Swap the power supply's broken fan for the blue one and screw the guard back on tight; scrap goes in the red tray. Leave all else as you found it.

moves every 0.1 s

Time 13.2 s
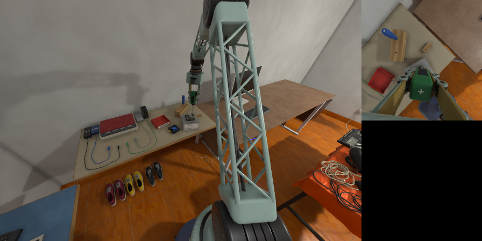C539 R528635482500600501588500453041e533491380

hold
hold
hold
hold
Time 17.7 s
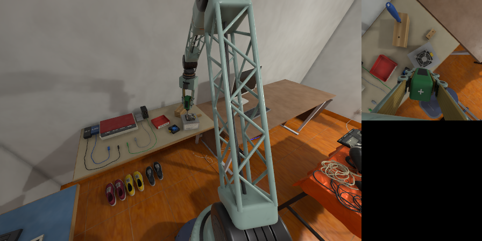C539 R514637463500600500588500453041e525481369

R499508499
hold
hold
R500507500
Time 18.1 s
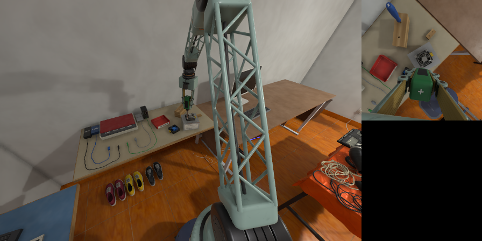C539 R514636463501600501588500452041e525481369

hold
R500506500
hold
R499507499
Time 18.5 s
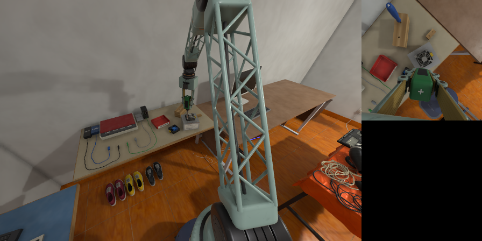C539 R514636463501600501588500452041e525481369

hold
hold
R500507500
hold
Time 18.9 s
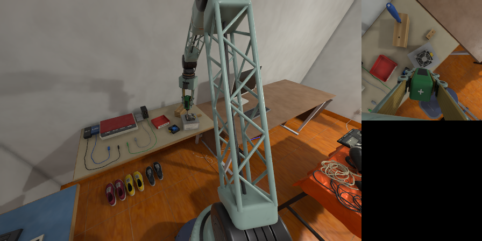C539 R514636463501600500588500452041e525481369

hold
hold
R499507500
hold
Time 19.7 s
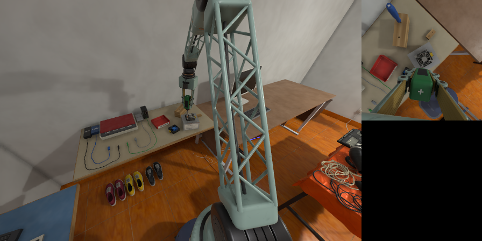C539 R514636463501600501588500452041e525481369

hold
hold
hold
hold
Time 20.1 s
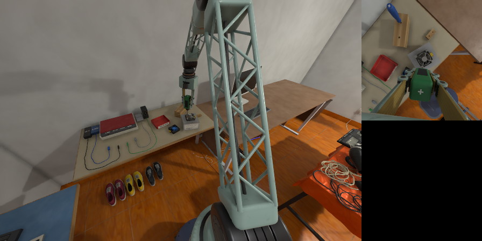C539 R514636463500600501588500452041e525480369

hold
R500506500
hold
R500507500
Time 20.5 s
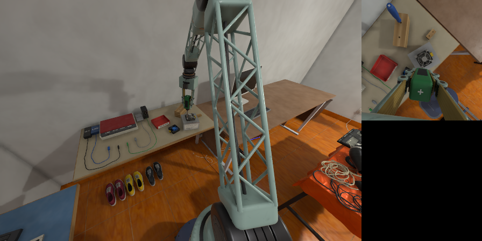C539 R514636463500600500588500452041e525481369

hold
hold
hold
hold
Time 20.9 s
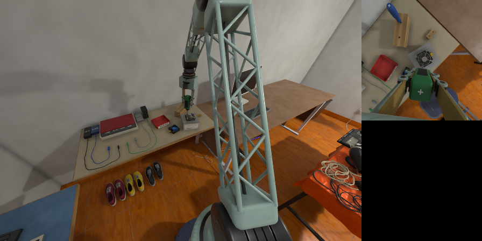C539 R514636463500600501588500453041e525481369

hold
hold
hold
hold
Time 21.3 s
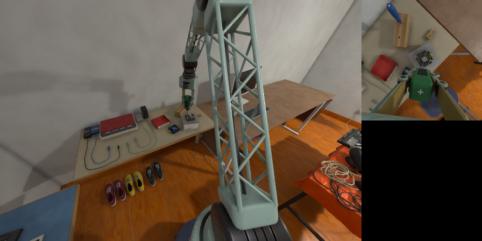C539 R514636463500600501588500453041e525481369

hold
hold
hold
hold
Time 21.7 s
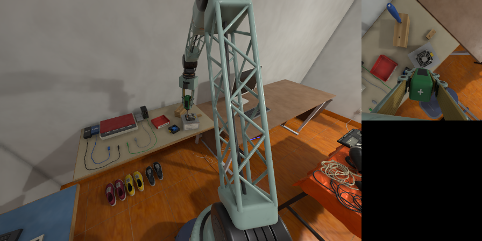C539 R514636463500600501588500453041e525481369

hold
hold
R500508499
hold
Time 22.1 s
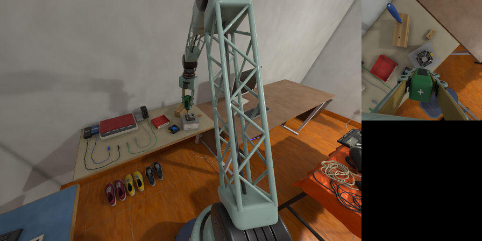C539 R514636463500600501588500453041e525481369

hold
hold
hold
hold
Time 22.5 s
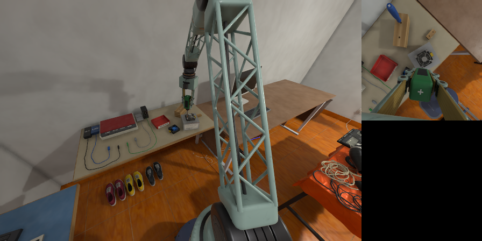C539 R514636463500600501588500453041e525481369

hold
hold
hold
hold
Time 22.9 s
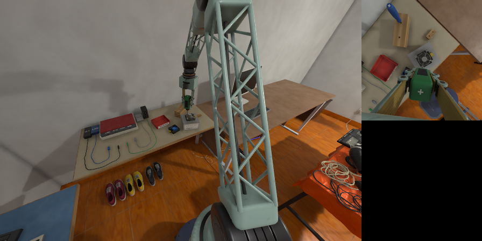C539 R514636463500600501588500453041e525481369

hold
hold
hold
hold
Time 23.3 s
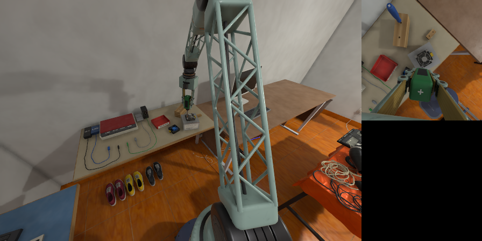C539 R514636463500600501588500453041e525481369

hold
hold
hold
hold
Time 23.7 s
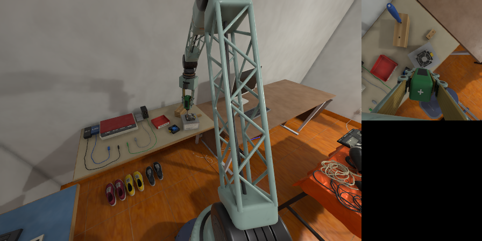C539 R514636463500600501588500453041e525481369

hold
hold
hold
hold
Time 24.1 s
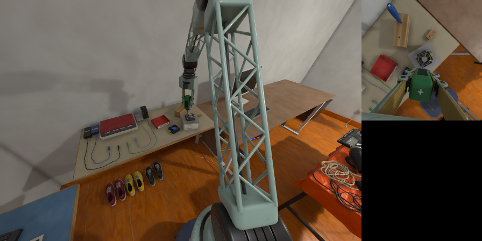C539 R514636463500600501588500453041e525481369

R500509499
hold
hold
hold
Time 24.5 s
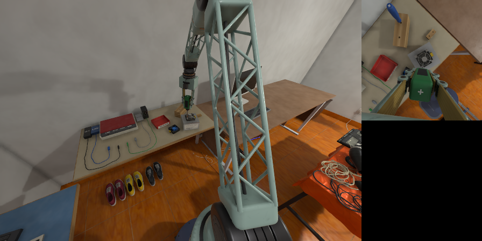C539 R514636463500600501588500452041e525480369

hold
hold
hold
hold
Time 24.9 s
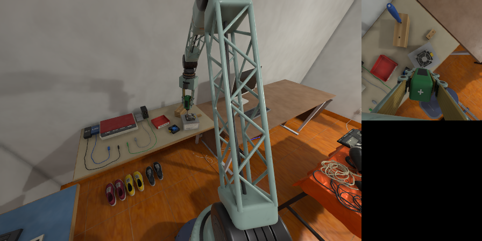C539 R514636463500600501588500453041e525480369

hold
hold
hold
hold
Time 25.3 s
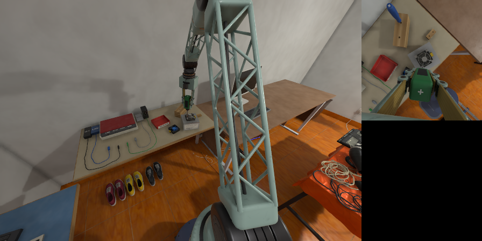C539 R514636463500600501588500453041e525480369

hold
hold
hold
hold
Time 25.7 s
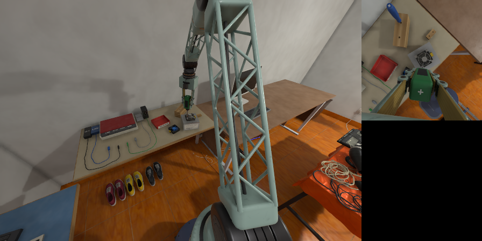C539 R514636463500600501588500453041e525480369

hold
hold
hold
hold
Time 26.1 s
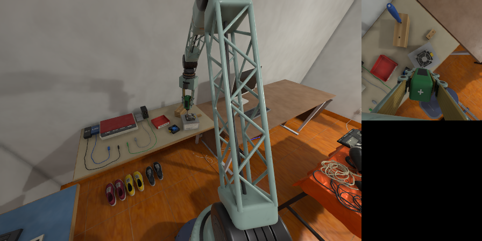C539 R514636463500600501588500453041e525480369

hold
R500510500
hold
hold
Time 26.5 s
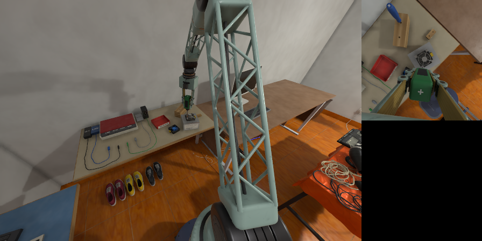C539 R514636463500600500588500453041e525481369

hold
hold
hold
hold
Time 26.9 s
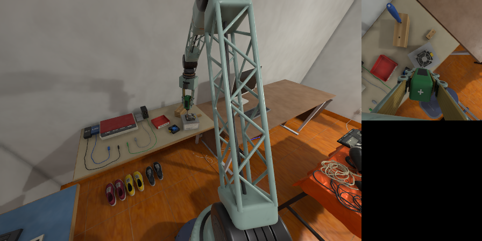C539 R514636463500600500588500452041e525481369

hold
hold
R499509499
hold
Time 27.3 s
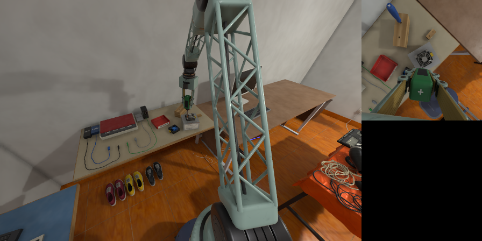C539 R514636463500600501588500452041e525481369

hold
hold
hold
hold
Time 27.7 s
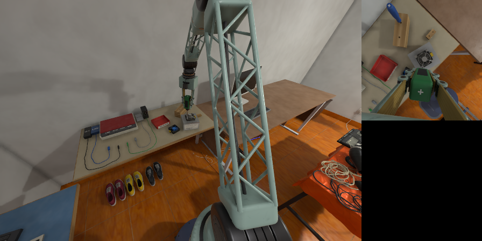C539 R514636463500600501588500452041e525481369

hold
hold
hold
hold
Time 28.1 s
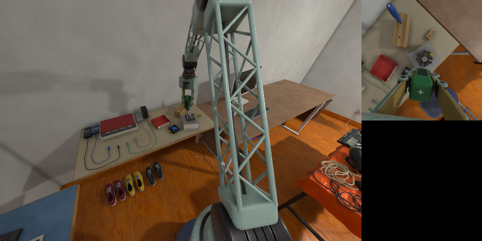C539 R514636463500600501588500452041e525481369

hold
hold
hold
hold
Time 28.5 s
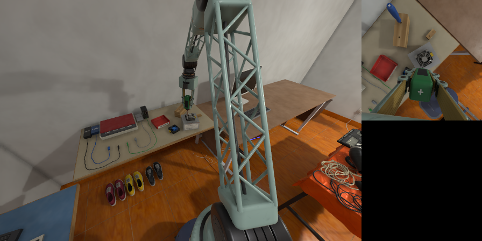C539 R514636463500600501588500452041e525481369

hold
hold
hold
hold
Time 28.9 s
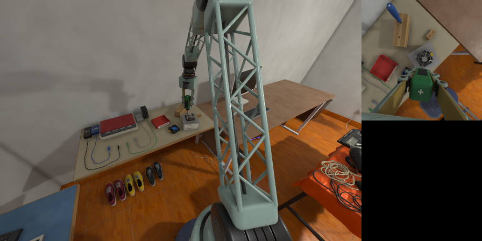C539 R514636463500600501588500452041e525481369

hold
hold
hold
hold
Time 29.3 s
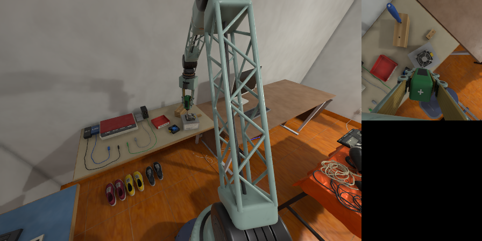C539 R514636463500600501588500452041e525481369

hold
hold
hold
hold
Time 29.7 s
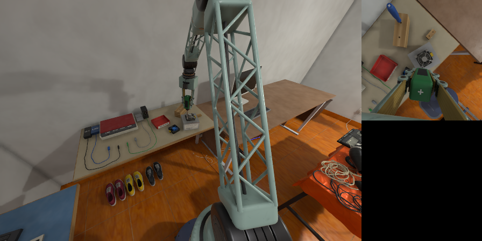C539 R514636463500600501588500452041e525481369

hold
hold
hold
hold
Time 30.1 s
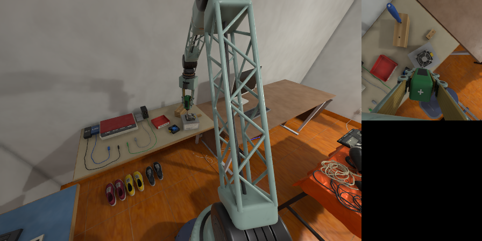C539 R514636463500600501588500452041e525481369

hold
hold
hold
hold
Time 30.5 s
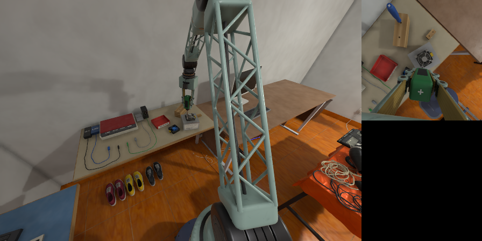C539 R514636463500600501588500452041e525481369

hold
hold
hold
hold
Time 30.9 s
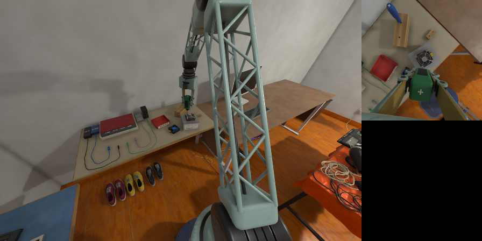C539 R514636463500600501588500452041e525481369

hold
hold
hold
hold
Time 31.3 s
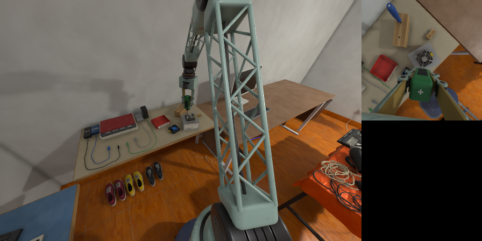C539 R514636463500600501588500452041e525481369

hold
hold
hold
hold
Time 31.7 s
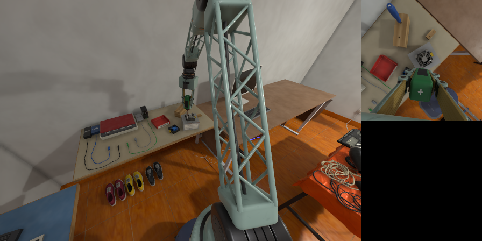C539 R514636463500600501588500452041e525481369

hold
hold
hold
hold
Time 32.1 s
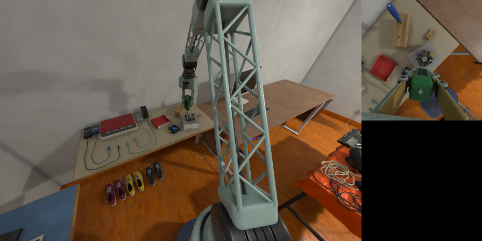C539 R514636463500600501588500452041e525481369

hold
hold
hold
hold
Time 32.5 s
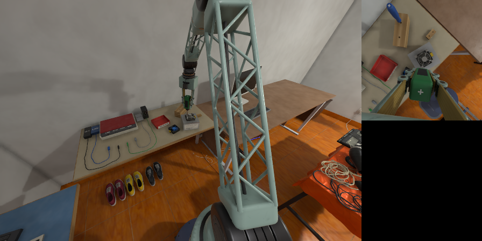C539 R514636463500600501588500452041e525481369

hold
hold
hold
hold
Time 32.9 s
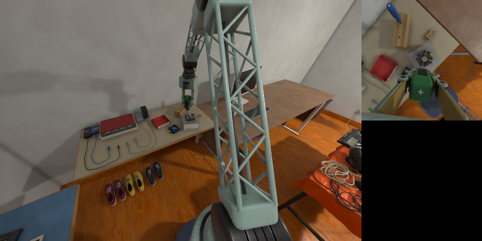C539 R514636463500600501588500452041e525481369

hold
hold
hold
hold
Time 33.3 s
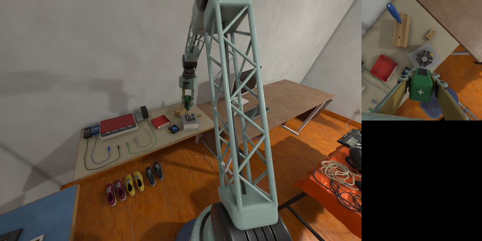C539 R514636463500600501588500452041e525481369

hold
hold
hold
hold
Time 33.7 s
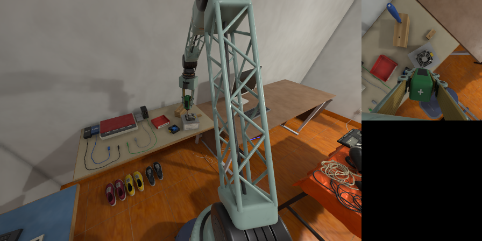C539 R514636463500600501588500452041e525481369

R500499499
R499490502
R496483512
R492483525
